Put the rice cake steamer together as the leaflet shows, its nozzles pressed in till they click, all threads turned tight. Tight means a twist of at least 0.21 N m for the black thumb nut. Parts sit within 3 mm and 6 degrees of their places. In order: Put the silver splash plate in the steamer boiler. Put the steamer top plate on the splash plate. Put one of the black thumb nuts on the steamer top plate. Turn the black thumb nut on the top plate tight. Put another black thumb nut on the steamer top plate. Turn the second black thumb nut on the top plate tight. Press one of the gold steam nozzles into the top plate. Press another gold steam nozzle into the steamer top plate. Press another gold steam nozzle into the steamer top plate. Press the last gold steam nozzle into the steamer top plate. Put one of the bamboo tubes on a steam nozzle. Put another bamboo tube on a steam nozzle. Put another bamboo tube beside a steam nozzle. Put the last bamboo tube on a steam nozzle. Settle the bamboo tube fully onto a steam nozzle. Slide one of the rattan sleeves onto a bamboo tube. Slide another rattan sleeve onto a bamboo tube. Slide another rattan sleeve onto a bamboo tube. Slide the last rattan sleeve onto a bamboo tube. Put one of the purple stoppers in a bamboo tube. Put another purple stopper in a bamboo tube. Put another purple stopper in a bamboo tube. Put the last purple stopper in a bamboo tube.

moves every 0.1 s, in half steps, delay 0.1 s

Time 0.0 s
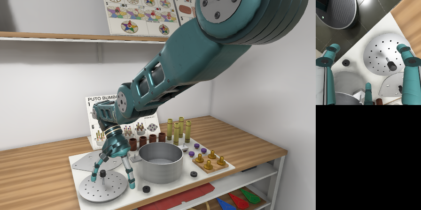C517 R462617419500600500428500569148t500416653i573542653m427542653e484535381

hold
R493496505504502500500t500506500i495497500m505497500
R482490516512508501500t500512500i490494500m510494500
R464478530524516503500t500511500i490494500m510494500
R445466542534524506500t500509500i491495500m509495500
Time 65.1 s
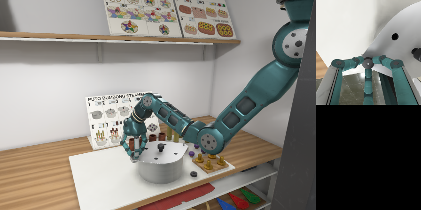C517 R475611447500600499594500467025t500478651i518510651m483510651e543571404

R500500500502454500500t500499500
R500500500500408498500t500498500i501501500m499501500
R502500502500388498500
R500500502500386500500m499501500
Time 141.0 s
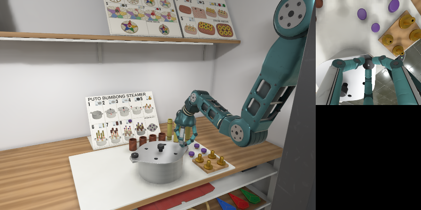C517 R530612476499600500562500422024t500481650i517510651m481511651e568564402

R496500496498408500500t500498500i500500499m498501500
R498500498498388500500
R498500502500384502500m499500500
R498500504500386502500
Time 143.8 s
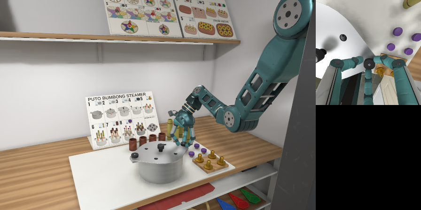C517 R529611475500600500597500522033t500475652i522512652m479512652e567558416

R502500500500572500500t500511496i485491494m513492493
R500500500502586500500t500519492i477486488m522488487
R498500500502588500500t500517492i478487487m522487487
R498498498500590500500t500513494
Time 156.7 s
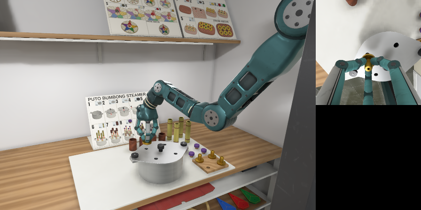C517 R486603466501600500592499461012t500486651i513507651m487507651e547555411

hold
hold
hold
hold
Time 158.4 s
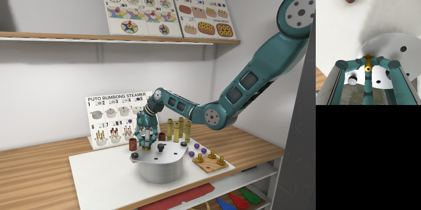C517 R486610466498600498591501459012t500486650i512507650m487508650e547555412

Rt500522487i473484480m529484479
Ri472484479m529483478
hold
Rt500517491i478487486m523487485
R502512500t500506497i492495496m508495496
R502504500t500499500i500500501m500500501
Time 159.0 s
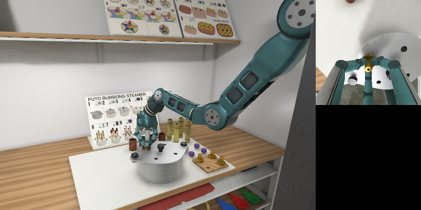C517 R486610466498600498591501459012t500486650i512507650m487508650e547555412

R500504500t500499500i501501500m499500500
R500504500t500499500i501501500m499501500
Rt500498500i502501500m499501500
R500500500i502501500m499501500
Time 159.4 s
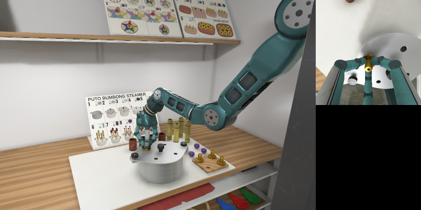C517 R486610466499600497591500459016t500484651i514508651m485509651e548555412

R500484500t500498500
R502464500m499500499
R512442501t500498500m499501500
R526430503t500499500
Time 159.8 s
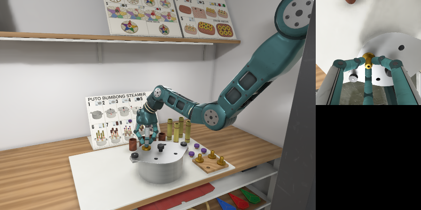C517 R486607466498600497591500459020t500482651i516509651m484509651e548555412

R554444504t500498501i502501501m498501501
R582470505t500497501i503502501m498501501
R602486509500500498500m498501501
R609494512t500497501i503502501m498501501
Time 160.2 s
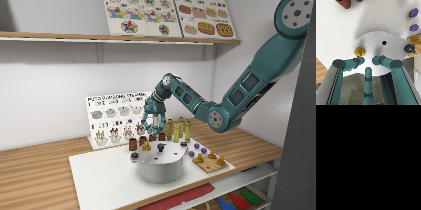C517 R497595467498600498591501459023t500480651i517510651m482510652e553557412

R612498510
R612498508
R612498510500498498500
R612498510
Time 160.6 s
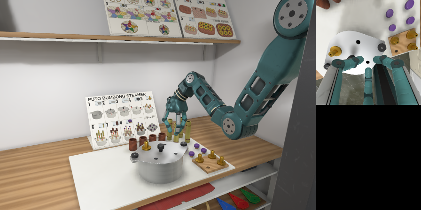C517 R521594469498600498591501459028t500477652i520511652m481511652e565562408

R610496510500500498500
R610496510t500499500m499501500
R610498510
R612498510500500498500
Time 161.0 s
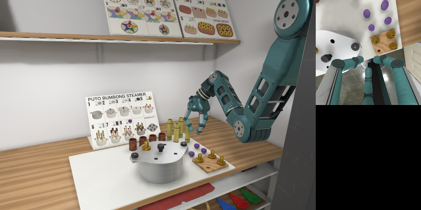C517 R546593472499600499592501460029t500477652i520511652m480511652e574564406

R608496510
R600496509500500498500
R578498508
R552498506
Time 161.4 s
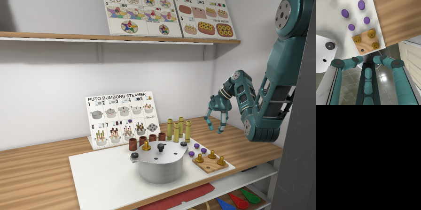C517 R569592473499600500592501460030t500476652i520511652m480512652e582563407

R524498503
R506500501
hold
hold
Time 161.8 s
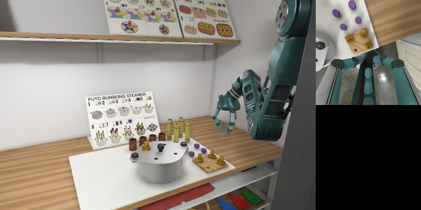C517 R576592474499600499592500460030t500476652i520511652m480512652e584563409

hold
R500502500
R500508500e500508498
R500520500e500522498
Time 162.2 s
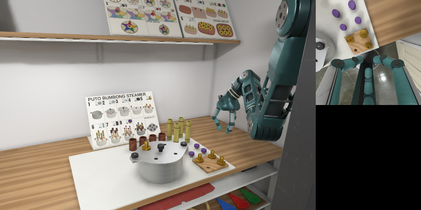C517 R576592474500600500592500460030t500476652i520511652m480512652e584563409

R500534500e500536498
R500546500e500542496
R500552500e499544494
R500548500e500542496
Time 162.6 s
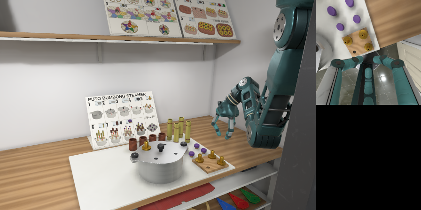C517 R576601474500600499591500460030t500476652i520511652m480512652e584569408

R500540500e500540498
R500536500e500540500
R500540500e500542498
R500540500e500542500
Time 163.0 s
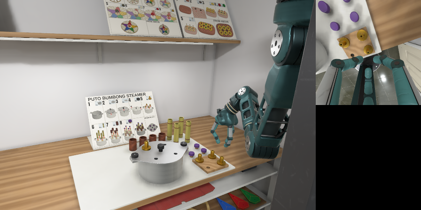C517 R576610474500600499592500460030t500476652i520511652m480512652e584578408

R500540500e500542500
R500540500e500542500
R500538500e500542500
R500528500e502540504
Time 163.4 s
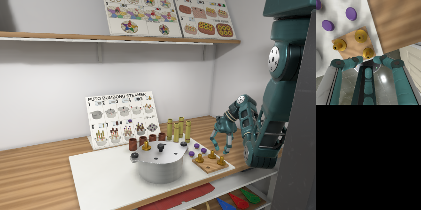C517 R576619474500600499592500460030t500476652i520511652m480512652e584588408

R500514500e502524504
hold
hold
hold
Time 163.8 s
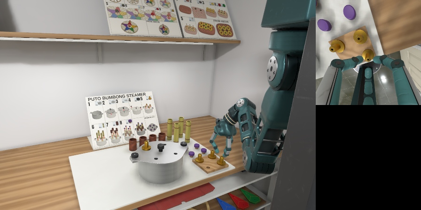C517 R576622474500600500592500460030t500476652i520511652m480512652e584593409

hold
hold
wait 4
R500508500502500500500
R500520500
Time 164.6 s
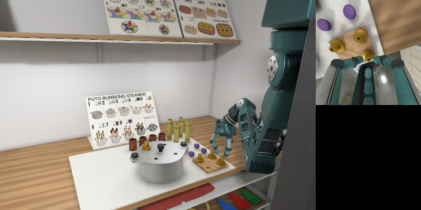C517 R576622474500600500592500460030t500476652i520511652m480512652e584593408

R500534498
R498542498
R498538500
R500526500
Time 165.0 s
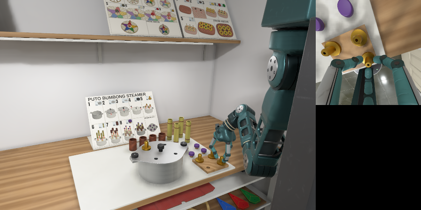C517 R576630474500600500591500460030t500476652i520511652m480512652e584594405

R500512500
hold
R500500500
Rt500505500i497498500m504498500
hold
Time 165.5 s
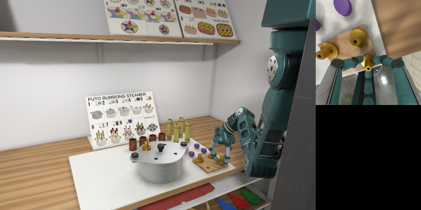C517 R576632474500600500592500460030t500476652i520511652m480512652e583594404

Rt500505500i496498500m504498500
Rt500505500i501500500m500500499
Rt500501500i499499500m502499499
Rt500510495i486492493m515492493
Rt500519489i474485484m527485484
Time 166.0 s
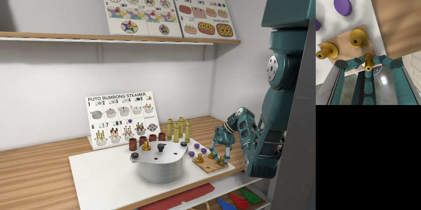C517 R576632474500600500592500460025t500482653i519511653m481511653e583594404

Rt500523486i470483479m531482479
R500498500
R500490500t500524486i469482478m532482478
R496478502
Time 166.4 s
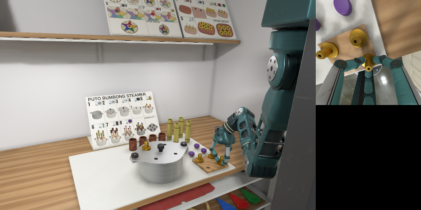C517 R576632474500600500592500460025t500482652i519511653m481511653e583594404

R490470501t500525486i468482478m533481477
R476456501500502500500t500525485i467481477m533481476
R458438501500504500500t500527484i466480475m535480474
R441424504500504500500
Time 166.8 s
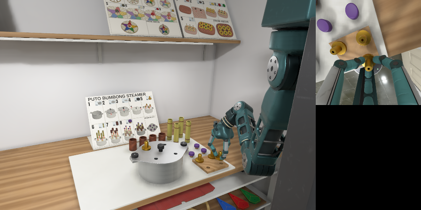C517 R572624474500600500591500459025t500482652i519511653m481511653e583594406

R431418503500504500500
R425420504500506500500
R421426503500508500500
R415436505500508500500
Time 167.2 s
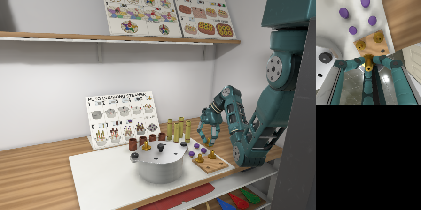C517 R557606475500600501589500455025t500482652i519511653m481511653e578591414

R407448504498506500500
R399460505500506502500
R397474505500508502500
R397490505500508500500
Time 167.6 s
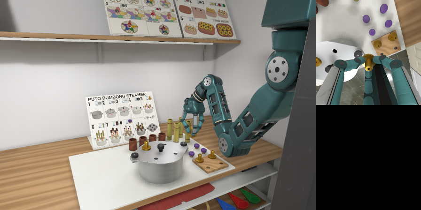C517 R536596476500600500587500450025t500482652i519511653m481511653e567585422

R397510505500508500500
R405526504502508502500
R417536503502506502500
R439536501502504500500
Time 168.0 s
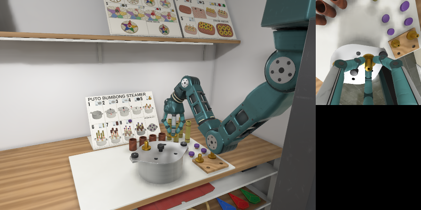C517 R514599477500600500584500445025t500482652i519511653m481511653e555582422

R466530502
R486518502
hold
hold
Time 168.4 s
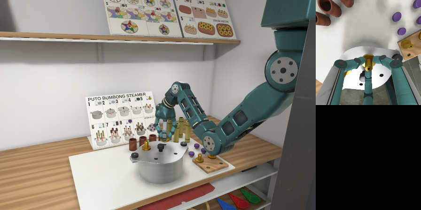C517 R507605477501600500583500444025t500482652i519511653m481511653e552582420

hold
hold
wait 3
R500506498
R500512498500502500500
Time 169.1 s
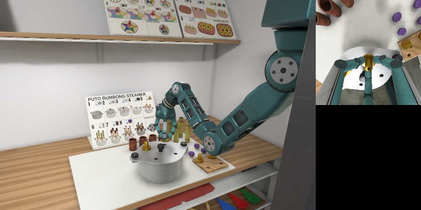C517 R507605477500600501583500444025t500482652i519511653m481511653e552582420

R500514498
R500514500
R500516500
R502516500
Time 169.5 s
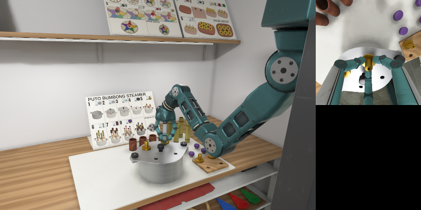C517 R507608477500600500582500443025t500482652i519511653m481511653e553583419

R502520500
R500526500
R500528500
R500530500
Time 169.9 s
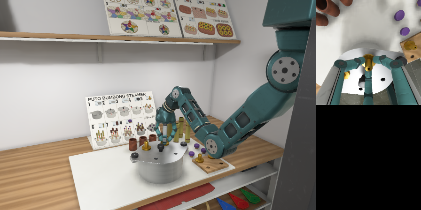C517 R507609477500600501582501443025t500482652i519511653m481511653e553584418

R502526500
hold
hold
R500516500t500524486i468482478m532481478
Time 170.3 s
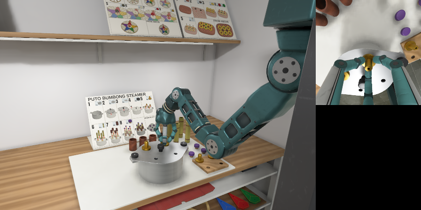C517 R507610477500600501582501443025t500482652i519511653m481511653e553584418

R502508500t500513493i480488489m521488489
R502506498t500500498i495497497m505497497
Rt500496500i501500499m500500499
Rt500495501m499500500
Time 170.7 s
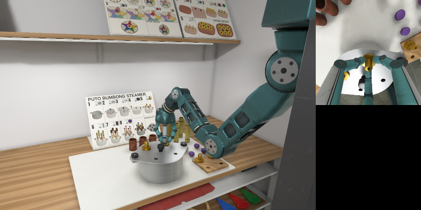C517 R507610477500600500582500443025t500481652i519511653m481511653e553584418

R500500500t500495502
R500486500
R500470500
R506448501t500500499i500500501
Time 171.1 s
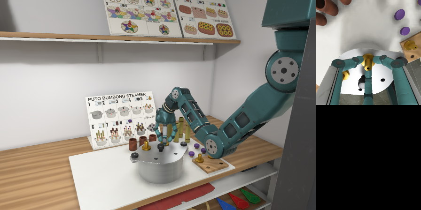C517 R508609477500600500582500443029t500477653i519511652m480511653e553584418

R518434502500504500500i501500501
R542442503500512500500
R564464503498518500500
R582496505498524500500t500500501
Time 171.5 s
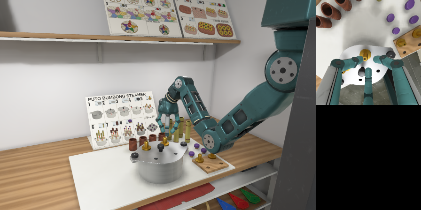C517 R512597477500600501580501440030t500477652i520512653m480512653e553581422

R592520506500528500500
R592540506500526500500
R586552503500524498500
R578564503500524498500
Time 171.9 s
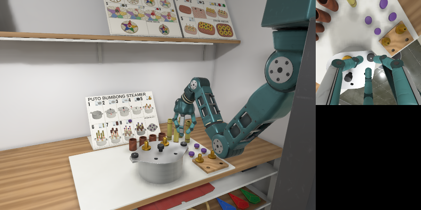C517 R531600479499600501567501426030t500477653i520512653m480512653e562586419

R572570504500522500500
R562570505500518500500
R548566503500514498500
R530550501500508498500
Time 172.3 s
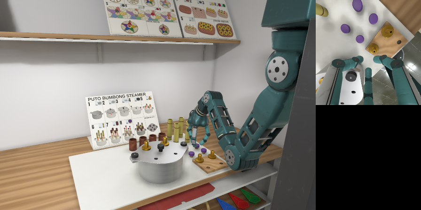C517 R547615479499600500554501416030t500477653i520512653m480512653e571592410

R516532500
R506516501
hold
R500500500500502500500
